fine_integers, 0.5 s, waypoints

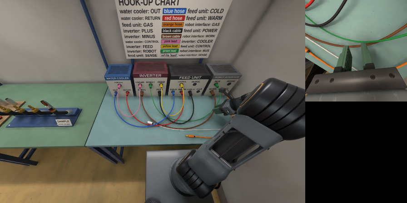R 380 -252 108, 36 31 -88, 68 -73 2, 24. Base. Camera 17 164 628, 65 -2 -76, -3 -100 0
38043,-25192,10771,-26923,-10674,-6900,2442,0,0,0

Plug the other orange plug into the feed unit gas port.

26323,-12294,6461,-21319,-17041,-6241,2442,-5,0,0
